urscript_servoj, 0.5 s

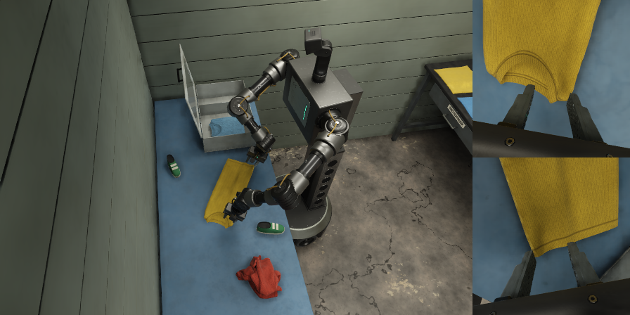R joints 74 -16 -129 101 -78 -30 162, 348 -40 55, 26 -19 -95, 75 -57 33, 45. L joints 79 34 -124 82 -30 -7 10, 583 274 56, 26 -20 -95, -76 57 -32, 45. Torso joints 839. Base. Camera 830 1129 1772, -19 -57 -80, -95 31 0
servoj([1.2876, -0.2714, -2.2579, 1.7691, -1.3554, -0.5157, 2.8207]) # right
rq_move(152) # right
servoj([1.3708, 0.6000, -2.1671, 1.4241, -0.5248, -0.1284, 0.1740]) # left
rq_move(150) # left
set_torso([0.839])
set_base([0.000, 0.000, 0.0000])

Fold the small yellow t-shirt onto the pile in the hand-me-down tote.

servoj([1.4541, -0.1490, -2.1179, 1.9593, -1.3036, -0.3940, 2.5973]) # right
servoj([1.5177, 0.5731, -2.1182, 1.5162, -0.8064, -0.0868, 0.4779]) # left
set_base([0.000, 0.000, 0.0005])
